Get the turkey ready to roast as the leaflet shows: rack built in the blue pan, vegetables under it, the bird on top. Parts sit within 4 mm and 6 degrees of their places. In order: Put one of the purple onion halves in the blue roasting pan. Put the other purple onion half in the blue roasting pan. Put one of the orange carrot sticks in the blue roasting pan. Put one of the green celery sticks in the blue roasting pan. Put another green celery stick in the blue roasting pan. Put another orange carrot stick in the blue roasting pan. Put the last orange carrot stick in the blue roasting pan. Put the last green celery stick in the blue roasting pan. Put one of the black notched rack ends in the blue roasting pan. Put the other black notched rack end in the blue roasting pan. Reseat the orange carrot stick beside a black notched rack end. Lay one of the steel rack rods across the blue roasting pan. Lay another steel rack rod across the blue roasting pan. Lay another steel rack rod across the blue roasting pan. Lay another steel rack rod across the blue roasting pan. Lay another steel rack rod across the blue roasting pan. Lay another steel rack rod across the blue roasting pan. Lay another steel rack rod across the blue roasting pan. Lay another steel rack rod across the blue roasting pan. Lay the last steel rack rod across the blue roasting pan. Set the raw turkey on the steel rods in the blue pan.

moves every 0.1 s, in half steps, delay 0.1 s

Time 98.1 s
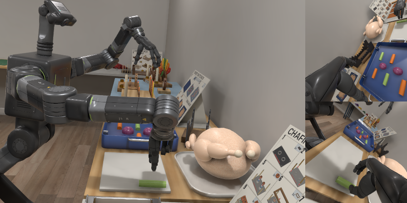C512 R507601493500600501498499600039t515519624i524574625m506574625r490540566l479539560e437557482 L492542665500600500413500549096t515512623i521394624m504394625r487393622l472396602e437545725

hold
hold
hold
R499508503
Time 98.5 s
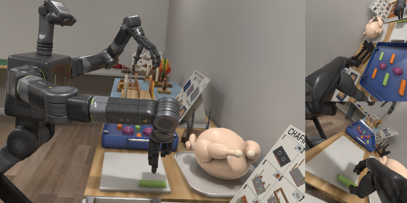C512 R507602492500600501496499600039t515519624i524574625m506574625r490540566l479539560e437557482 L492541665500600500413500549096t515512623i521394624m504394625r487393622l472396602e437545725

R498520501497500499500
R498534501497498499500e500508500
R498542501
R500544500
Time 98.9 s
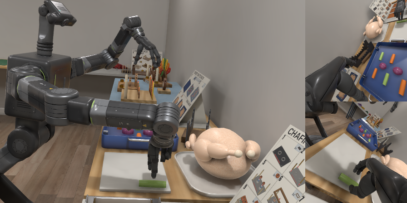C512 R507607492500600499495501600039t515519624i524574625m506574625r490540566l479539560e437558482 L492542665500600500413500549096t515512623i521394624m504394625r487393622l472396602e437545725

R498542501
R498530501
R498518501
hold
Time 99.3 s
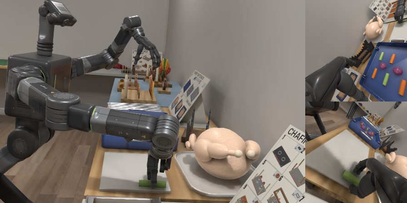C512 R507615492500600500495500600039t515519624i524574625m506574625r490540566l479539560e438562483 L492541665500600500413500549096t515512623i521394624m504394625r487393622l472396602e438545725

R498500501498500501500
Rt500502500i500499500m500497500
Rt500508500i500493500m500492500
Rt500511500i500489500m500488500
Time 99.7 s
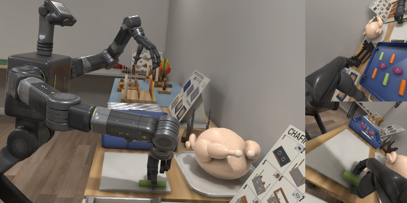C512 R507616492500600499495501600038t515520624i524573625m506573625r490540566l479539560e438562483 L492541665500600500413500549096t515512623i521394624m504394625r487393622l472396602e438545725

Rt500510500i500489500m500488500
Rt500510500i500491500m500495500
Rt500499500i500496500m500498500
Rt500500499i499500500
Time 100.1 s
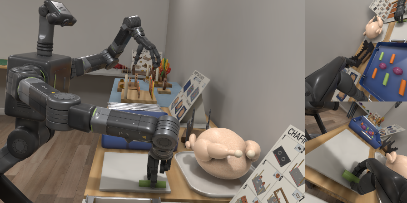C512 R507616492500600499495501600017t515530625i524562626m506562625r490540566l479539560e438562483 L492541665500600500413500549096t515512623i521394624m504394625r487393622l472396602e438545725

Rt500506498i499498499m500495498r500500498l500500498
Rt501513496i499496498m499494497r500500497l501500497
Rt501514496i500495498m499494497
Ri500494498m499493497r500500497l501501497
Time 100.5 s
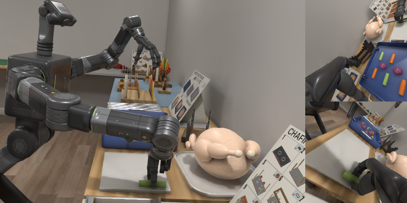C512 R507616492499600499495501600016t515530624i523561625m506561625r490540564l479539558e438562483 L492542665500600500413500549096t515512623i521394624m504394625r487393622l472396602e438545725

R498490501t501512497m500493498r500500497
R498478501l501501498
R498458501502502499500r500500497l500500498
R496442505500506500500
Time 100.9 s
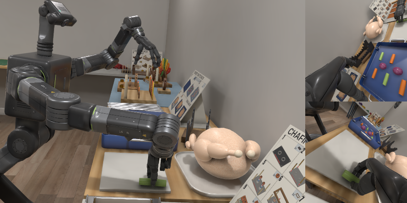C512 R507613492499600499495501600015t515530624i524561625m506561625r490540561l479540555e438561483 L492541665500600500413500549096t515512623i521394624m504394625r487393622l472396602e438545725

R491430520500516500500r500501497l500500498e472468477
R486428539499524498500
R476440564500532500500
R470456586500536500500r499501498l500501499
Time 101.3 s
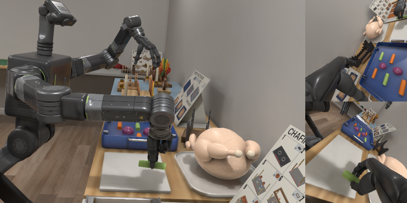C512 R505600498500600499508501600015t515530624i524561625m506561625r491541558l479540553e433556478 L492541665500600500413500549096t515512623i521394624m504394625r487393622l472396602e437545725

R465474601502538499500
R464488606502540499500
R461496610503540501500r500502499l500501499e466492483
R461498610503538501500e474488488
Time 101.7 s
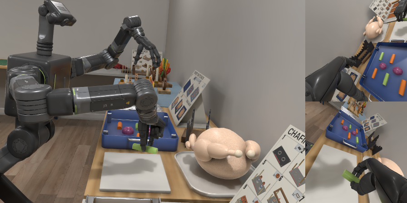C512 R498595518500600498535502594015t515530624i524561625m506561625r490541556l478541552e422555472 L492541665500600500413500549096t515512623i521394624m504394625r487393622l472396602e437545725

R462498612502538499500e487488494
R462498612502540499500e504488502
R462498612502540499500
R461498610500540500500
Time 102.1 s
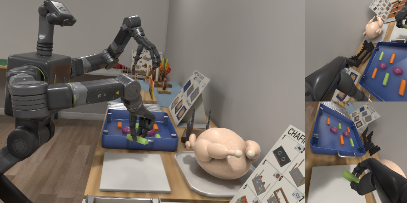C512 R491595541500600499559501581015t515530624i524561625m506561625r490543556l478542551e419552470 L492542665500600500413500549096t515512623i521394624m504394625r487393622l472396602e438545725

R463498609501540502500
R463498609503540501500
R463498609502538499500
R462496607502538499500e586474569
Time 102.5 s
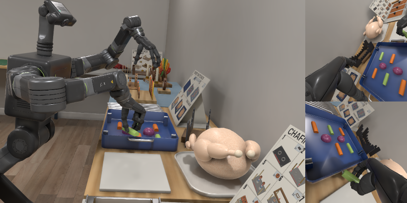C512 R483596563499600499579501561015t515530624i524561625m506561625r490543556l478542551e429549476 L492541665500600500413500549096t515512623i521394624m504394625r487393622l472396602e438545725

R464496606500540500500
R464500606500540500500
R464512603502540499500
R467528597502540499500
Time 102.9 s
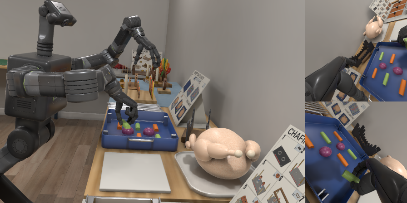C512 R476596586499600499593501538015t515530624i524561625m506561625r490543556l478542551e448544494 L492542665500600500413500549096t515512623i521394624m504394625r487393622l472396602e438545725

R470548586500538500500e570512635
R474558572501534502500
R479548550500526500500
R485532530502518499500
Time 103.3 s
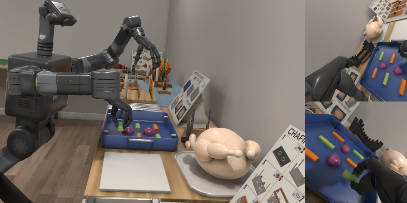C512 R471606603499600500599501513015t515530624i524561625m506561625r490543556l478542551e463546520 L492542666500600500413500549096t515512623i521394624m504394625r487393622l472396602e438545725

R492514514
hold
hold
hold
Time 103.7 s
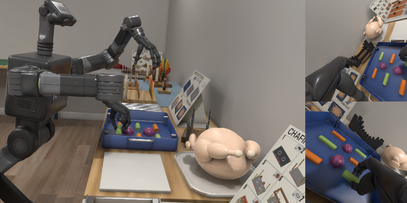C512 R469609606499600500600501508015t515530624i524561625m506561625r490543556l478542551e465550527 L492542665500600500413500549096t515512623i521394624m504394625r487393622l472396602e438545725

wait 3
R498498497
R498498497500502500500
R498498497
hold
hold
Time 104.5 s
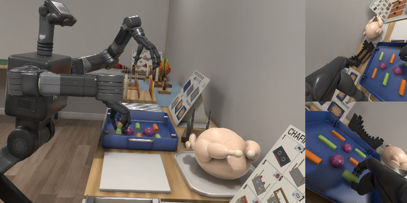C512 R469609605499600500600501507015t515530624i524561625m506561625r490543556l478542551e465550527 L492542666500600500413500549096t515512623i521394624m504394625r487393622l472396602e438545725

R499504498
R499510498500498500500
R498520497
R498528497499498498500
R499528498
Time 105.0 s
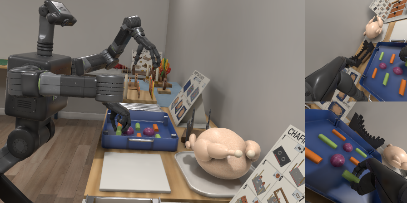C512 R469611605499600500600501508015t515530624i524561625m506561625r490543556l478542551e465551527 L492542666500600500413500549096t515512623i521394624m504394625r487393622l472396602e438545725

R499524498
R499514498
R497508499t501509498i499496499m500495498e500500504
R497504499t500503499i500499499m500498499
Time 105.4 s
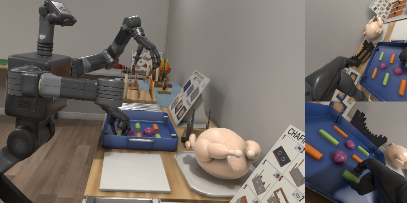C512 R470617605500600500600500508015t515530624i524561625m506561625r490543556l478542551e465555528 L492542666500600500413500549096t515512623i521394624m504394625r487393622l472396602e438545725

Rt500499500i500501500m500501500
Rt500499500i500501500m500502500
Rt500499500i500502500m500502500
Rt500498500i500503500m500502500
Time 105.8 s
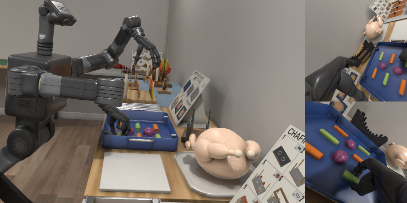C512 R470617605500600500600500508018t515529624i524562625m506562625r490543556l478542551e465554528 L492542666500600500413500549096t515512623i521394624m504394625r487393622l472396602e438545725

Rt500494500i500506500m500507500r500499501l500499501
Ri500506501m500507500r500499502l500500503
Rt500497500r500498506l500499503
Rt500499500i500503500r500499504l501497504
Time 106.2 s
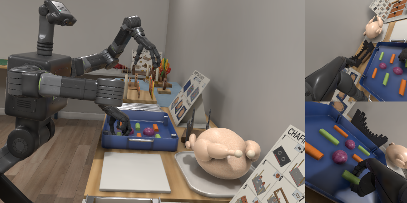C512 R470617605500600500600500508029t515524624i524568625m507568625r490542557l478541552e465554528 L492542666500600500413500549096t515512623i521394624m504394625r487393622l472396602e438545725

R499496498r500499507l501498505
R499488498i500501500l500500503
R498476497l500501503
R496454498r500500502l500500502
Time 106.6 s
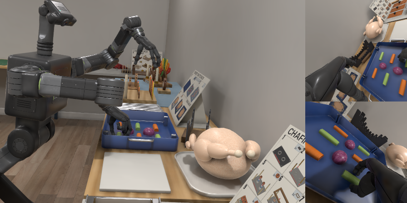C512 R470617605500600500600500508032t515523624i524570625m507570625r490541564l478539558e465554528 L492542666500600500413500549096t515512623i521394624m504394625r487393622l472396602e438545725

R497430499
R499404498e494440494
R499390498e491432494
R499386498e489434493
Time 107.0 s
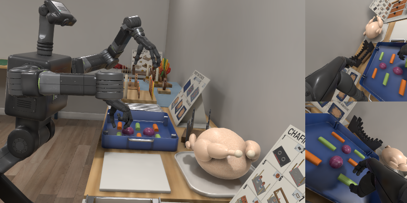C512 R470604605500600500600500508032t515523624i524570625m507570625r490541566l478539559e464546527 L492542666500600500413500549096t515512623i521394624m504394625r487393622l472396602e438545725

R497394499e488442496
R497416499e490454499
R499442498e491468501
R498472497
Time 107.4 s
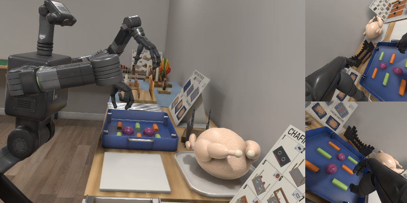C512 R470582605500600500600500508032t515523624i524570625m507570625r490541566l478539559e462534526 L492541665500600500413500549096t515512623i521394624m504394625r487393622l472396602e438545725

hold
hold
hold
R499494487 L508506490t500495501i500505501m500506500r500506500l500504502
R501486471500498500500 L522518482t500489501i500511501m500511500r500511500l500508504
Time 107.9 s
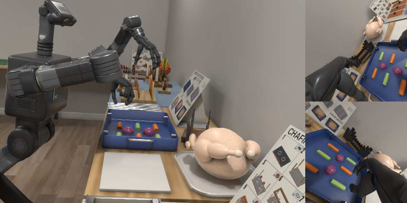C512 R470579605500600500600500508032t515523624i524570625m507570625r490541566l478539559e461532525 L492542666500600500413500549096t515512623i521394624m504394625r487393622l472396602e438545725

R506474445502494499500 L543536467499498498500t500489501i500512501m500512500r500512500l500508504
R507466423502492499500 L559548455498496497500t500487500i500512500m500512500r500512500
R509460406500492500500 L570560446498496497500t500488500i500511500m500512500r500512500l501506503
R510456400500492500500 L574562444498496497500t500488500i500511500m500512500r500512500l501509503
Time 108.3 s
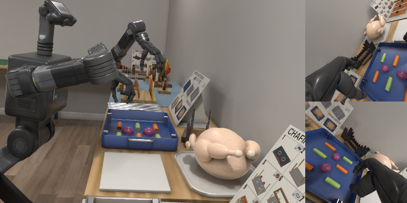C512 R471575595500600500599500512032t515523624i524570625m507570625r490541566l478539559e457532513 L501549660501600499412501548078t515500624i521408626m504407625r488406622l472404606e442547722

R510456400500492500500 L575564446496496498500t500487500i500511500m500512500r500512500l500514502
R509456403500490500500e430506407 L576562447495496496500t500488500i500512500m500512500r500512500l500515501
R510454400500490500500 L577564446t500490500i500512500m500512500r500512500l500511500
R510454400500492500500 L575564446497498495500t500491500i500512500m500512500r500512500l500511500
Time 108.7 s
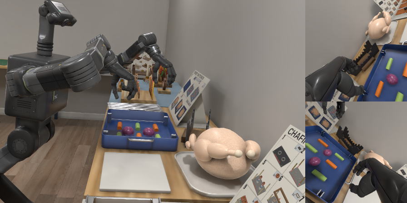C512 R473566575500600500598500518032t515523624i524570625m507570625r490541566l478539559e445534493 L517562649502600497411503546048t515484624i521422626m504422625r488421622l472419609e451552715

R512456399500492500500 L576566445497496495500t500491500i500506500m500505500r500505500l500505500e539524456
R510456400500490500500 L577566446497496495500t500497500i500504500m500504500r500504500l500504500
R510456400500490500500 L574566448497496495500t500497500m500502500l500503500
R510456400498492501500 L569570451497496495500t500498499i500503499
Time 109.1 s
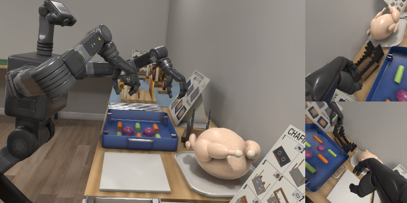C512 R476557555500600501597500524032t515523624i524570625m507570625r490541566l478539559e429538478 L533576637504600495410506544028t515474624i521432626m504432625r488431622l472428609e460557705

R511454402498492501500 L565574456t500493498i500505499m500503499
R509454403500490500500 L558570460498496497500t500499500i501500500m500501500l500501500
R510458408500490500500 L543556471498496497500i500498501m500499500
R508460416500492500500e467498487 L528536481m500499500
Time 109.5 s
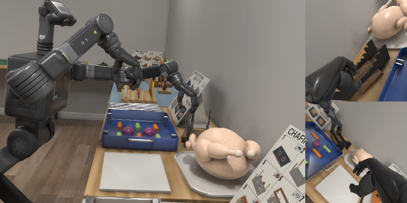C512 R479548534500600501595500531032t515523624i524570625m507570625r490541566l478539559e418541471 L547591628506600494410508542020t515470623i521436625m504435625r488433622l472430609e466564694

R505470439 L514514492
R502478461499496498500
R500490484 L499496503
hold
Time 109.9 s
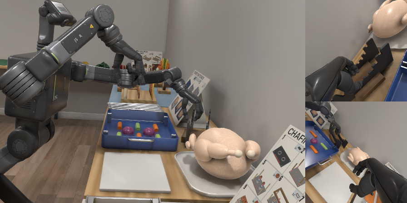C512 R480542520500600501594500535032t515523624i524570625m507570625r490541566l478539559e413541469 L551596625507600493409509541025t515473624i521433626m504434625r488433622l472431609e468566690

R499498503
hold
hold
hold
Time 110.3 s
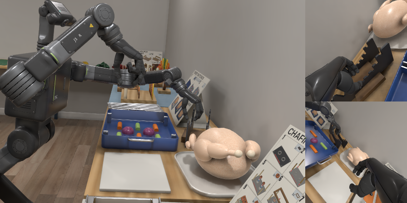C512 R481542519500600501594500535032t515523624i524570625m507570625r490541566l478539559e413541469 L551596625507600493409509541025t515473624i521433626m504434625r488433622l472431609e468566690

hold
R496498505 L497496502
R497498507
L498496504
L498496504
hold
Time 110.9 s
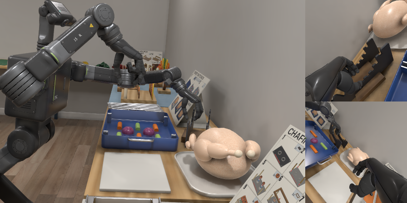C512 R480542520500600501594500535032t515523624i524570625m507570625r490541566l478539559e413541469 L551596625507600493409509541025t515473624i521433626m504434625r488433622l472431609e468566690

hold
L498506501
L498518501499500498500
L498536501
L499546503e495516503
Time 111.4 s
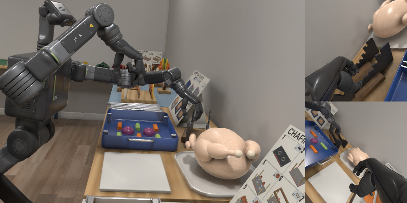C512 R480542520500600501594500535032t515523624i524570625m507570625r490541566l478539559e413541469 L551597625508599493409510541025t515473624i521433626m504434625r488433622l472431609e468567691

L499548503
L499544503
L498536501500498500500
L498522501
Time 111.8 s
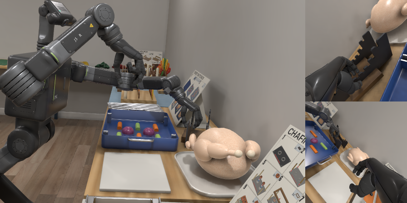C512 R481542520500600501594500535032t515523624i524570625m507570625r490541566l478539559e413541469 L551607625508599493409510541025t515473624i521433626m504434625r488433622l472431609e467571691

L498510501
R497496502
L498498501
Lt500497500i500505499m500502500r500503500l500503500
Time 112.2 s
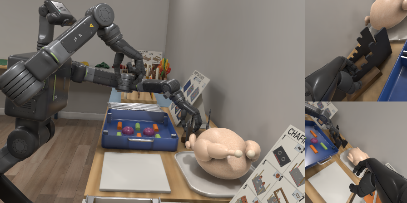C512 R480542520500600501594500535032t515523624i524570625m507570625r490541566l478539559e413541469 L551611625508599493409510540025t515473624i521433626m504434625r488433622l472431609e466572691

Lt500495500i500507499m500504500r500505500l500505500
Lt500495500m500504500r500505500l500505500
Lt500496500i500504500m500504500r500505500l500506500
Lt500496500i500504500m500504500r500505500l500506500
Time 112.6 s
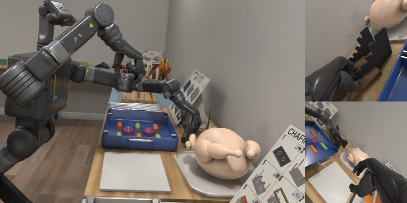C512 R480542520500600501594500535032t515523624i524570625m507570625r490541566l478539559e413541469 L551611625508599493409510540015t515468624i521440625m504438625r488438622l472436609e466573691

Lt500496500i500504500m500504500r500505500l500506500
Lt500496500i500504500m500504500r500505500l500506500
Lt500496500i500499500m500504500r500505500l500506500
Lt500496500i500499500m500504500r500505500l501505500
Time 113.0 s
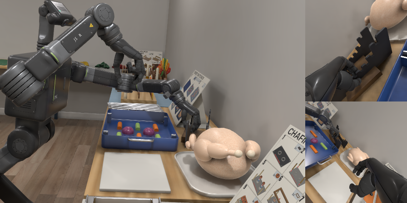C512 R480542520500600501594500535032t515523624i524570625m507570625r490541566l478539559e413541469 L551611625508599493409510540007t515464624i521443625m504442625r488444622l472443609e466573691

Lt500501500m500505500r500505500
Lm500505500
Lt500498499m500499500r500501500
Lt501484495i500507498m500502498
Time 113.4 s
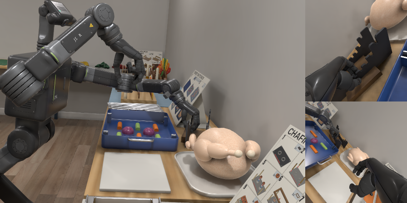C512 R480542520500600501594500535032t515523624i524570625m507570625r490541566l478539559e413541469 L551611625508599493409510540005t515465625i521442625m504447626r488449622l473447609e466572691

Lt503471487i499514494m500505496
L498496501t504465482i499519492m501510495r500501499
L498488501t504468483m501510495r501506497
L498478501r501507497
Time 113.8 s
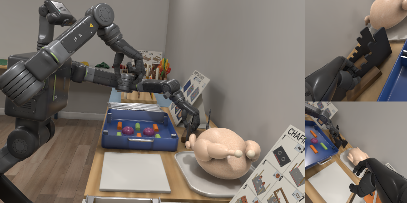C512 R480542520500600501594500535032t515523624i524570625m507570625r490541566l478539559e413541469 L551611625508599493409510540000t516459623i522443625m504446625r487448622l473447609e466573691

L498456501i497519491
L497436502
L488416500r501504498
L476410498
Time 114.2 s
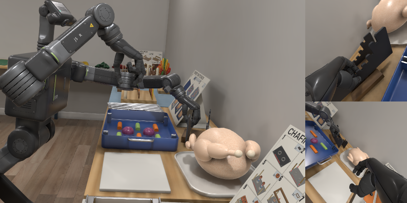C512 R480542520500600501594500535032t515523624i524570625m507570625r490541566l478539559e413541469 L551602625508599493409510540000t518460624i525444625m505446625r487449622l473447609e467570691

L447424497e490468527
L422446495500502500500e482478539
L412468490500510500500e478490541
L417482482500518500500
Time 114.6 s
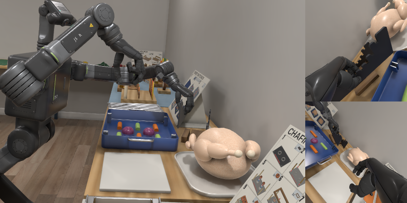C512 R480542520500600501594500535032t515523624i524570625m507570625r490541566l478539559e412541469 L539589624508599493409510541000t518460624i525444625m505446625r488449622l473447609e465564696

L431492474498528501500
L444496466498536501500
L450496465501540502500
L453496465501540502500t501468483i495519491r501505497
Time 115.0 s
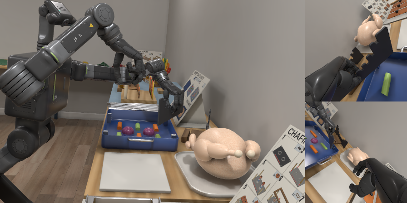C512 R480542520500600501594500535032t515523624i524570625m507570625r490541566l478539559e413541469 L526588618507599491420511559000t518460624i525444625m505446625r488449622l473447609e462564701

L452496463500542500500
L452496463498540501500
L452496463498540501500
L452496463498542501500
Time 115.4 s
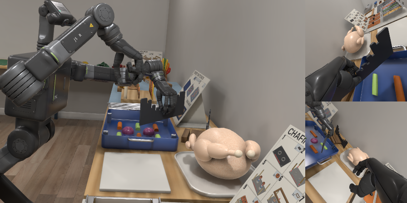C512 R480542520500600501594500535032t515523624i524570625m507570625r490541566l478539559e413541469 L516587610504599490440510579000t517460624i525444625m505446625r488449621l473447609e463565699

L452496463500542500500
L453494465500540500500
L452496463500540500500e511502479
L453496465500540500500e512502477
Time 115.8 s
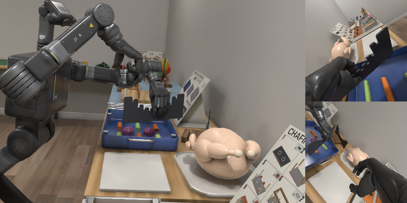C512 R480542520500600501594500535032t515523624i524570625m507570625r490541566l478539559e413541469 L507587602501599490466510594000t517460624i525444625m505446625r488449621l473447609e465567696

L453498465498540501500e514504473
L456502466498540501500t500468483i495520490
L461512470500538500500
L466516474500536500500
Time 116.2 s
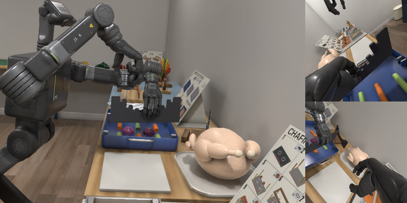C512 R480542520500600501594500535032t515523624i524570625m507570625r490541566l478539559e413541469 L498589595497599490494510599000t517460624i522443625m505446625r488449621l473447609e467568691

L474518483500528500500
L482512490498518501500
L491504496498508501500i499520491m500508496r500502499
L496498500500504500500
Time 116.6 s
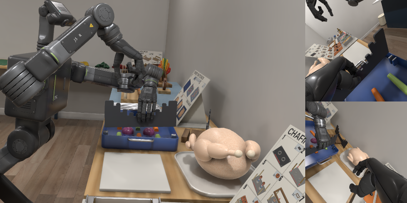C512 R480542520500600501594500535032t515523624i524570625m507570625r490541566l478539559e413541469 L493592591496599490511511599000t517459624i521443625m505447624r488451620l473447609e469571686

hold
Li494520490r501505498
hold
L499496503501498502500
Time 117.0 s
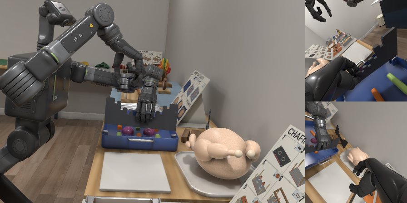C512 R480542520500600501594500535032t515523624i524570625m507570625r490541566l478539559e413541469 L493593591496599490513510599000t516461624i523445625m504447625r488448622l473447609e469571685

L499500503i498518491
L501506502504498502500
L504512502508498505500
L504516502
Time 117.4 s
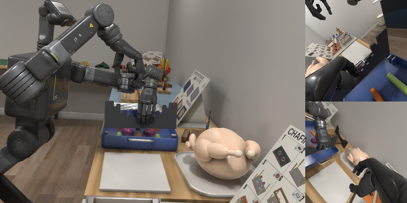C512 R480542520500600501594500535032t515523624i524570625m507570625r490541566l478539559e413541469 L493594591494600492511508599000t516460624i521444625m504447624r488451621l473447609e469572685

L501518502
L499524503501500502500
L498528504r500502499
L499536503
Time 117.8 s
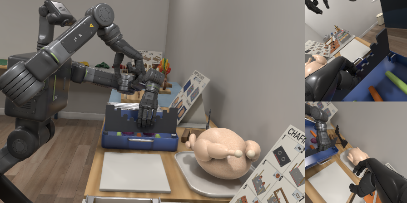C512 R480542520500600501594500535032t515523624i524570625m507570625r490541566l478539559e413541469 L494599591492600495511506599000t516460624i521444625m504447624r488451620l473447609e469573684

L498546504
L498562504t504467482i499517492m501507496
L498562504
L498554504e491518505
